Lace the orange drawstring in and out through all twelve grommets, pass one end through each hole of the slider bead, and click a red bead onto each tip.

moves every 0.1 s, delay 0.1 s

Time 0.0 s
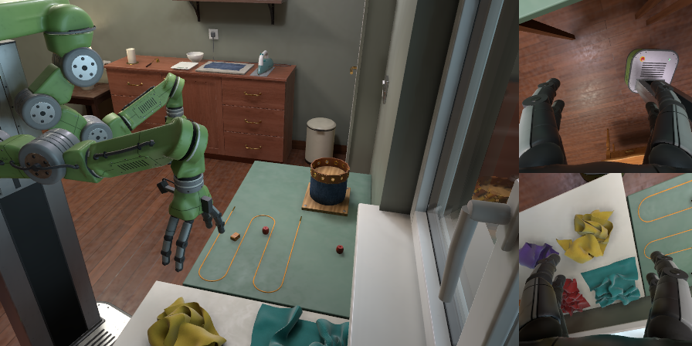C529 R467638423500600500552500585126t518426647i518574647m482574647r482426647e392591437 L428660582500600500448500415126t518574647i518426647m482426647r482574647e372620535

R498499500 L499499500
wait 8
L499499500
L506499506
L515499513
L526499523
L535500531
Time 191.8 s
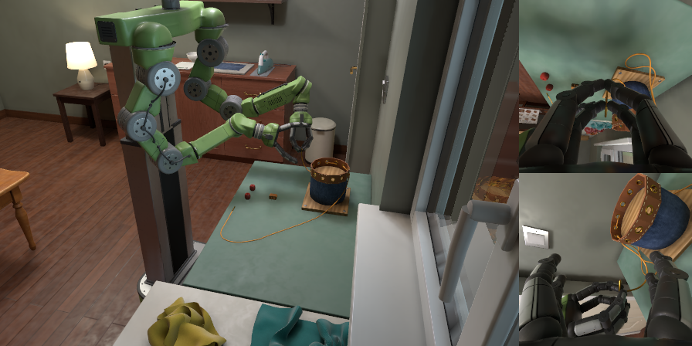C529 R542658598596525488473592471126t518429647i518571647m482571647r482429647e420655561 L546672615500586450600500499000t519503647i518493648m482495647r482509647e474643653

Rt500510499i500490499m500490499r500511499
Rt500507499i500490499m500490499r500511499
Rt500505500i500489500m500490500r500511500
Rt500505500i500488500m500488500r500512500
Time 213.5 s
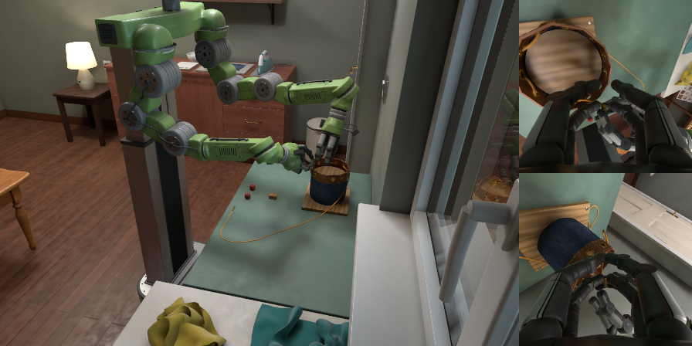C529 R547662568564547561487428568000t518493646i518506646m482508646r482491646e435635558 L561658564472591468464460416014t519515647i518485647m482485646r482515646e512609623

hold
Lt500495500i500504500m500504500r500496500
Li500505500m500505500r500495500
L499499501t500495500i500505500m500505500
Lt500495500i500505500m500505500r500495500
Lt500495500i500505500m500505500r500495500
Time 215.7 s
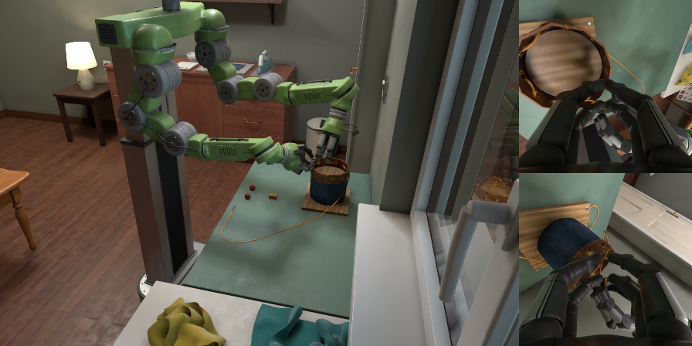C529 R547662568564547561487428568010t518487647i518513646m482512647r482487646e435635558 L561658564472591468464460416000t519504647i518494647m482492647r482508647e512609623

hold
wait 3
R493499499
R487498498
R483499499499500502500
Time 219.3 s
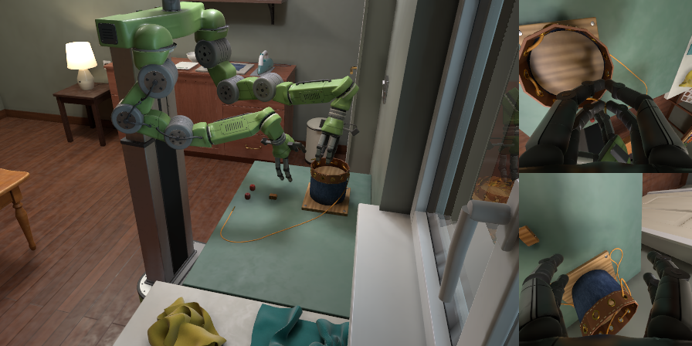C529 R536676588541585535544449574117t518434647i518566647m482566647r482434647e434631563 L561658565474592472463464415000t519504647i518494647m482492647r482508647e511609622

Rt500507499i500489499m500490499r500510499 L501500504508501495500
Rt500505500i500489500m500489500r500511500 L502500505510502494500
Rt500505500i500488500m500488500r500512500 L503500505511503494500
Rt500506501i500487498m500488499r500512499 L503500505511503494500
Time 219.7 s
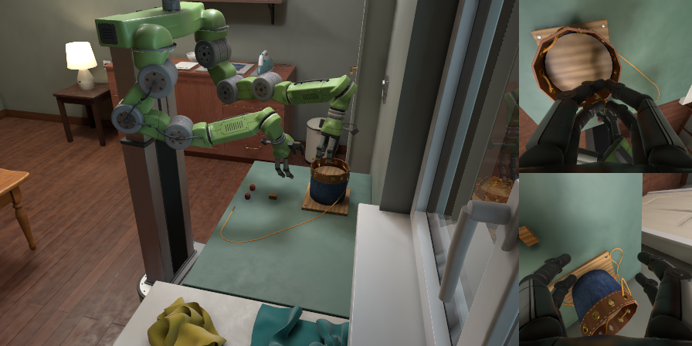C529 R536676588541585535544449574094t518443646i518553647m482554647r482447647e434631563 L562658567481597484458477412000t519504647i518494647m482492647r482508647e511608620

Rt500508500i500488493m500489494r500512494 L503500507512503497500
Rt500508500i500487487m500488489r500512488 L504501508512504501500
Rt500509499i500488487m500487486r500513486 L505500508512504503500
Rt500509495i500489491m500489490r500511490 L505501508511504503500
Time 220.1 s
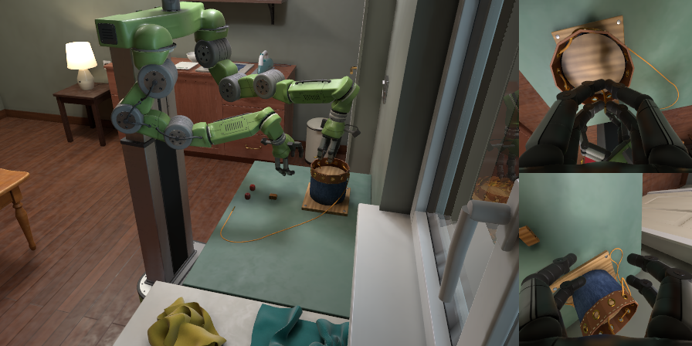C529 R536675588541585535544449574067t518452646i518535637m482537639r482463638e434631563 L565659570482598501454492412000t519504647i518494647m482492647r482508647e512604615

Rt500509491i500490496m500489494r500511495 L503503506508502502500
Rt500509488i500491498m500490498r500510498 L501506505505501502500
Rt500511489i500488499m500490499r500511499 L500508504503501503500
Rt500510493i500495500m500490500r500505500 L500508504502501503500
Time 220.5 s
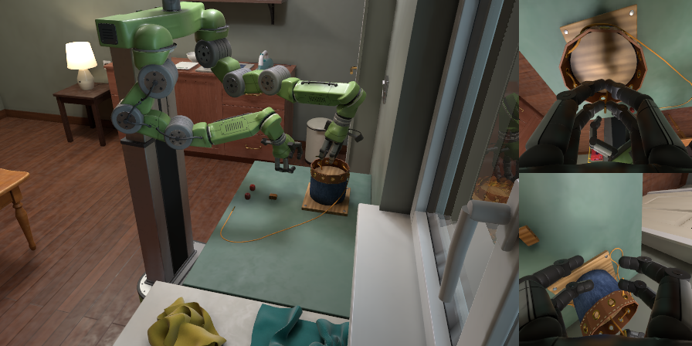C529 R536676588541585535544449574043t518465636i518524631m482524631r482476631e434631563 L566661572478597512451499413000t519504647i518494647m482492647r482508647e517599611

Rt500508497i500495500m500495500r500505500 L499510503
R500499500t500508499i500496500m500495500r500505500 L498511501501500500500
R505493500500500501500t500510500 L498511501
R512489500t500501499i500499499m500498499r500501499 L498511501
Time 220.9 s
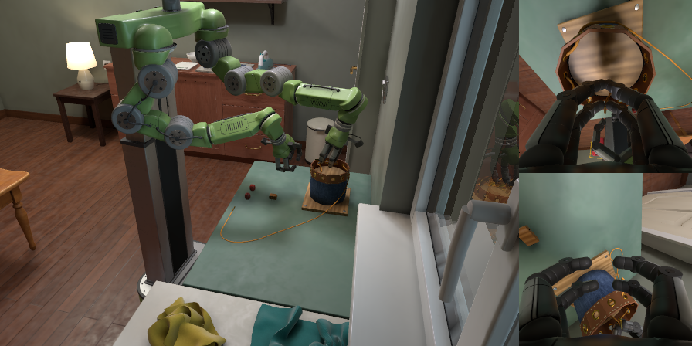C529 R536675588540585535544449574024t518476631i518517631m482516631r482483631e434631563 L566665573476596514451500413000t519504647i518494647m482492647r482508647e519600610

R517491498t500502499i500495498m500495498r500505498 L498511502
R518499496t500504500i500499500m500499500r500501500 L498510501
R515505495500500499500i500500501m500501501r500500501 L498508501
R510508495t500502499i500499500m500500501r500501500 L498507501
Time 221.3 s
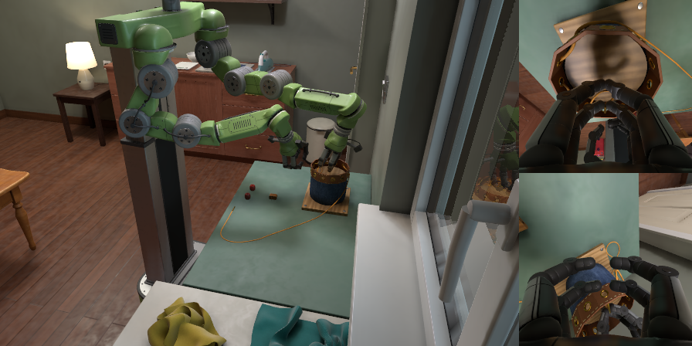C529 R543673587540585535544449574016t518482631i518514630m482513630r482486630e441630563 L566670573476596514451500413000t519504647i518494647m482492647r482508647e518603610

R505506496t500502500i500501501m500501501r500499501
Rm500501500r500499500 L498501501
hold
R499500501
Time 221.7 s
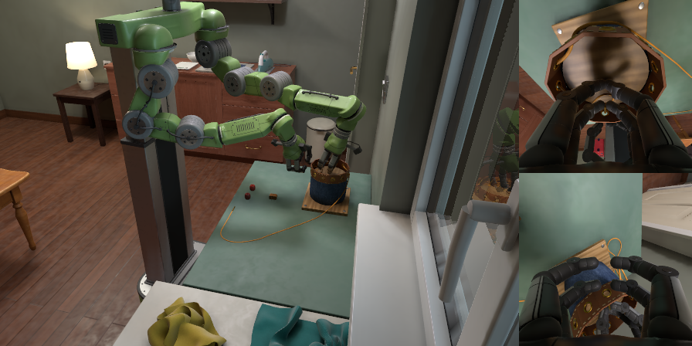C529 R546675586540585535544449574014t518484630i518514631m482514631r482486630e443631563 L566671573476596514451500413000t519504647i518494647m482492647r482508647e518604610

hold
hold
hold
L495500502
R500499500 L491501504e493511504
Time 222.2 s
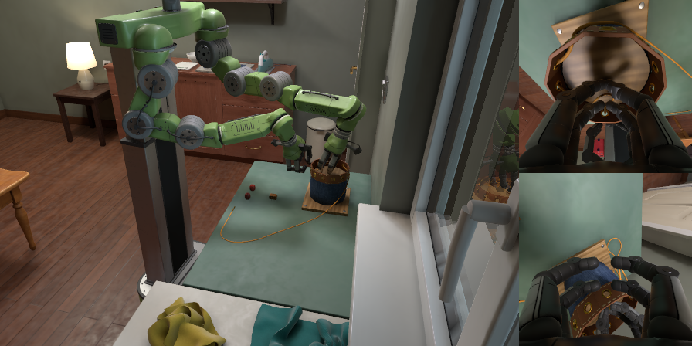C529 R546676586540585535544449574014t518485631i518515631m482515631r482485630e443631563 L566672573476596514451500413000t519504647i518494647m482492647r482508647e518604610

R503500498 L489502505499500500500e491514506
R506500495500501500500e509503499 L489501506e492511506
R508499495e510504498 L490501506e493507505
R507499496 L491502505e494507503
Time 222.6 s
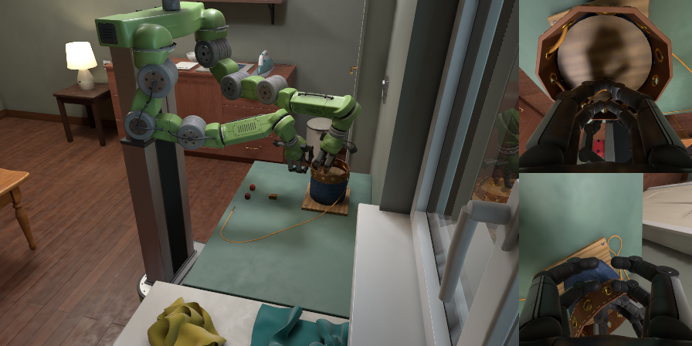C529 R547676584540585535544449574014t518485631i518515631m482515631r482485630e445631563 L562672575476596513451499413000t519504647i518494647m482492647r482508647e515609612

R504498497 L494501504
hold
hold
hold
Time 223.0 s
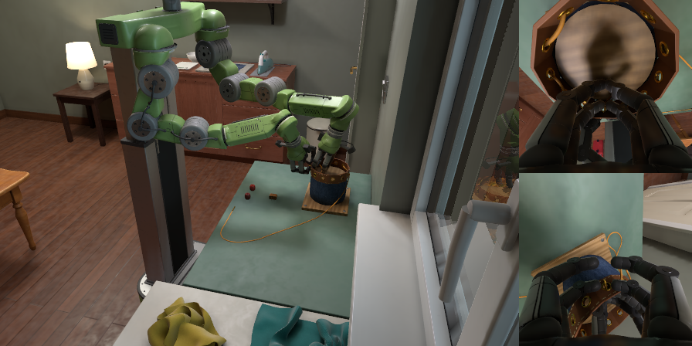C529 R549676583540585535544449574014t518485631i518515631m482515631r482485630e447632562 L561673575476596513451499413000t519504647i518494647m482492647r482508647e513611613

Rt500505500i500495500m500495500r500505500
hold
Rt500505500i500495500m500495500
Rt500504500i500494499m500494499r500505500
Rt500503500i500495499m500494499r500505500
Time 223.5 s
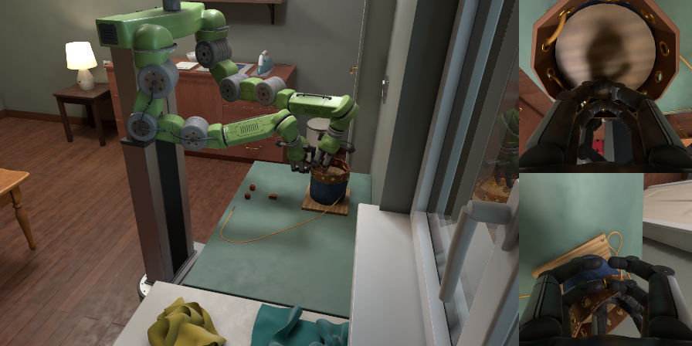C529 R549676583541585534544449574005t518490631i518510631m482513631r482489630e447632562 L561673575476596513451499413000t519504647i518494647m482492647r482508647e513611613

Rt500503500i500495500m500494499r500505500
Rt500504500m500494500r500502500
Rt500500499i500499499m500498498r500502498
Rt500500498i500497497m500497497r500504497
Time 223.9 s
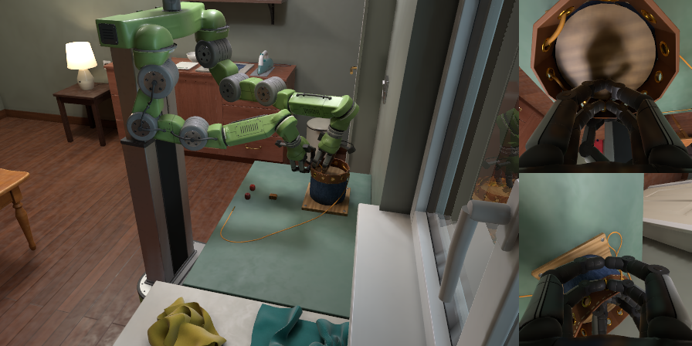C529 R549676583541585534544449574000t518493631i518506631m482509632r482492631e447632562 L561673575476596513451499413000t519504647i518494647m482492647r482508647e513611613

Rt500500498m500497497
hold
Ri500498499
hold
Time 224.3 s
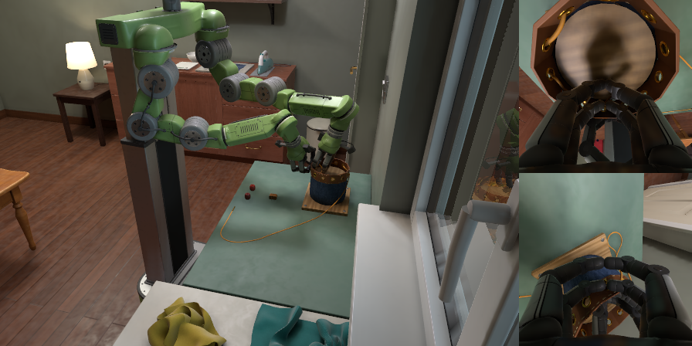C529 R549676583541585534544449574000t518492630i518505630m482509631r482492630e447632562 L561673575476596513451499413000t519504647i518494647m482492647r482508647e513611613

hold
Lt500491495i500514493m500514493r500486493
Lt500499497i500505496m500506496r500494496
Lt500507499i500495499m500496499r500503499
Lt500510500i500491500m500493500r500507500
Lm500493500r500508501
Lm500492500r500510501
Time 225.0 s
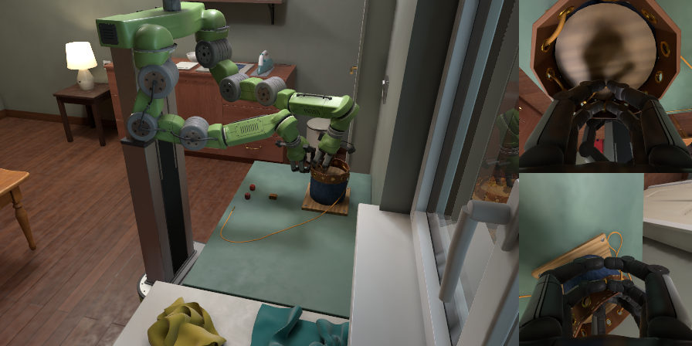C529 R549676583541585534544449574000t518492630i518505630m482509631r482492630e447632562 L561673576476596513451499413004t519510646i518490646m482491646r482508646e513611613

Lm500491501r500511501
Li500497500m500490501r500512502
Lt500501500m500490502r500513503
Li500497501m500489503r500514504
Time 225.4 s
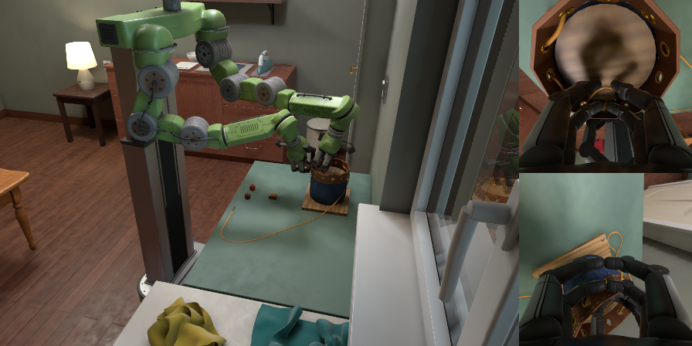C529 R549676583541585534544449574000t518492630i518505630m482509630r482492630e447632562 L561673575476596513451499413012t519514646i518486646m482490645r482509644e513611613

Li500499501m500488504r500515504
Lm500487503r500516504
R497500502r500503499 L496498501m500487503r500517504
R494500504 L498495500m500487503r500518504
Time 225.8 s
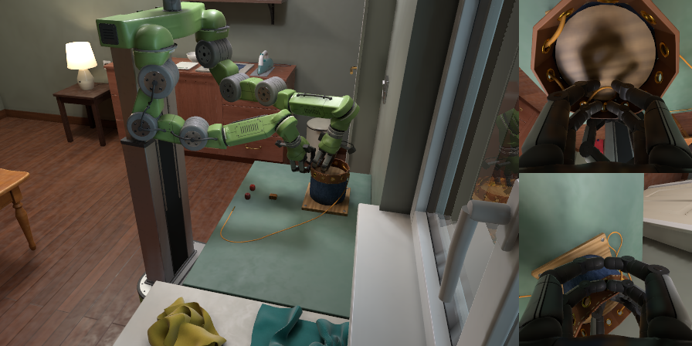C529 R549676583541585534544449574000t518492630i518505630m482509630r482493630e447632562 L561673575476596513451499413015t519515646i518485647m482488645r482510645e513610613

R490501506 L499491500m500487503r500518504
R489500507 L499487500i500501500r500516503
R489501509500502500500 L499484499r500509501
R492500510501506500500 L501482498m500502500r500505501
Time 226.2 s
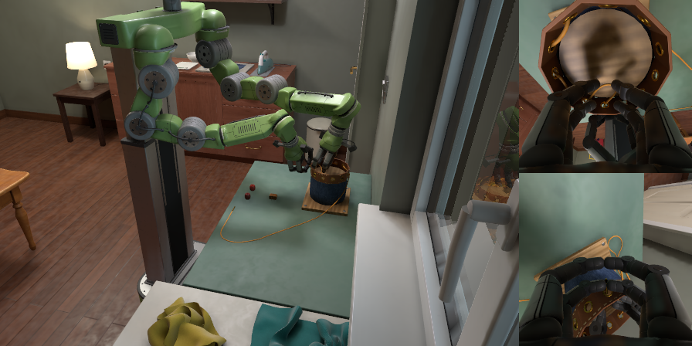C529 R547676585541585534544449574000t518492630i518505630m482508630r482493630e444632563 L562670575476596513451499413015t519515646i518484647m482477648r482522648e514608613

R492502512502509500500 L502482502500500499500m500508498r500502500
R493501514503511500500 L501484511m500509498r500493499
R491501517503512500500 L501487520499499498500r500489498
R490500520503512500500 L500491527498499497500r500490498
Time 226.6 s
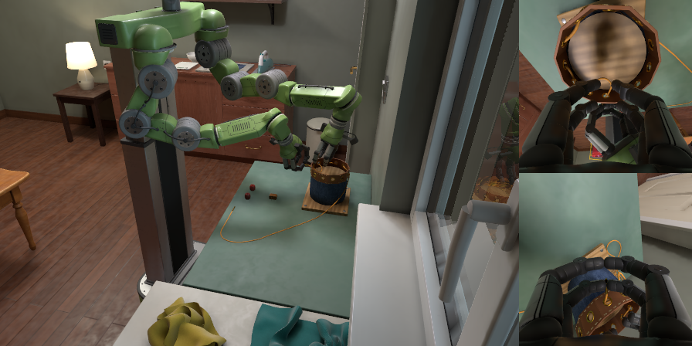C529 R544677590544584531552447567000t518492630i518505630m482508630r482493630e439633564 L563663576477596513451500413014t519515646i518485647m482482647r482525649e514603613

R488502522502510500500 L499495533498499496500
R488502523501508500500 L498498538498498496500
R487502523501506500500 L499500541499498496500
R486502523501504500500 L499502542499498496500
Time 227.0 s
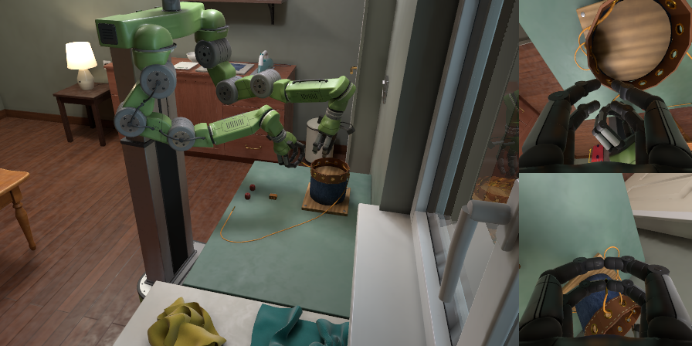C529 R540678598548583527562446557000t518492630i518505630m482508630r482493630e434634565 L563661589482598509452500412014t519515646i518485647m482484646r482516647e508606623

R484503523501503500500 L499504543499498497500
R482503524 L499505543499498497500
R480503524 L499505543499499497500
R481503523 L499505543499499496500
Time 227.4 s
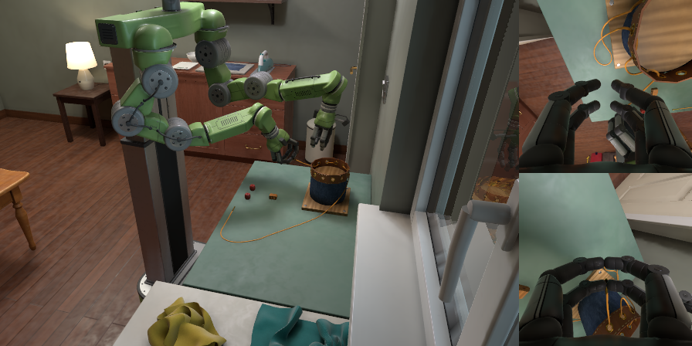C529 R534679607550583525564445553000t518492630i518505630m482508630r482493630e430634566 L563662606487599507455500411014t519515646i518485647m482484646r482516647e501612634

R483503520 L499506543499498497500
R486502517 L499507542499498497500
R488502514 L499508541499498497500
R488502514 L499509541499498498500
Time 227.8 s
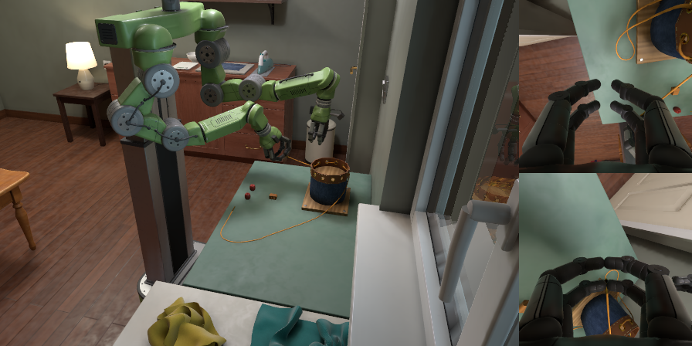C529 R527680616550583525564445553000t518492630i518505630m482508630r482493630e427634565 L563665624492600504457500410014t519515646i518485647m482484646r482516647e495617643

R487502515 L499509542499498498500
R488501515 L498509542500498498500
R488501514 L498510541500498498500
R488502514t500502499 L499511541500499498500
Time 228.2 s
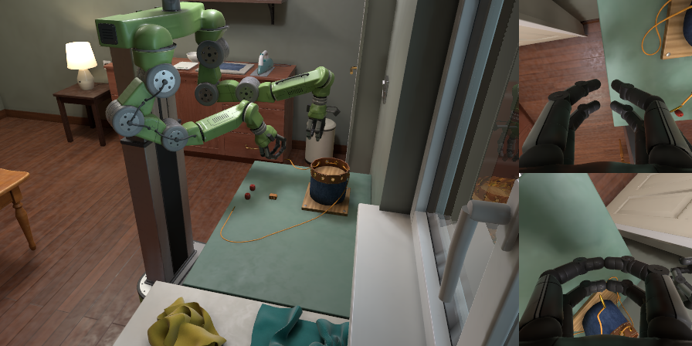C529 R522681622550583525564445553000t518492630i518505630m482507630r482494630e426634565 L563669641495600502460500408014t519515646i518485647m482484646r482516647e491622650

R488502514 L499512541499499498500
R488502514 L499513540500498498500
R488502513 L499512540500498498500
R488502513 L499513540500498499500
